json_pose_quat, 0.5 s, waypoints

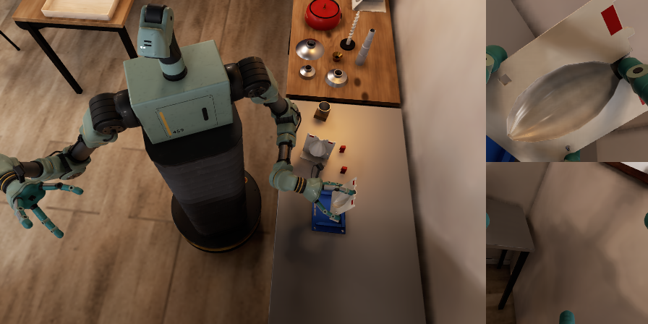R 292 -402 492, 76 64 -7, 64 -77 -4, 142, tips 0 -82 147, 71 41 147, -71 41 147. L 382 460 151, 53 83 -17, 3 19 98, 119, tips 0 60 151, 64 -28 148, -66 -30 148. Base. Camera 676 19 1290, -43 10 -90, 29 96 -3
{"right": {"position": [0.292, -0.402, 0.492], "rotation": [0.248, -0.692, -0.236, -0.635], "gripper": 0.142, "thumb": [0.000, -0.082, 0.147], "index": [0.071, 0.041, 0.147], "middle": [-0.071, 0.041, 0.147]}, "left": {"position": [0.382, 0.460, 0.151], "rotation": [0.201, 0.186, 0.743, 0.610], "gripper": 0.119, "thumb": [0.000, 0.060, 0.151], "index": [0.064, -0.028, 0.148], "middle": [-0.066, -0.030, 0.148]}, "base": [0.000, 0.000, 0.000]}

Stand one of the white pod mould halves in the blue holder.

{"left": {"position": [0.371, 0.447, 0.132], "rotation": [0.182, 0.122, 0.673, 0.707], "gripper": 0.105, "thumb": [0.000, 0.061, 0.150], "index": [0.042, -0.024, 0.151], "middle": [-0.044, -0.025, 0.152]}}
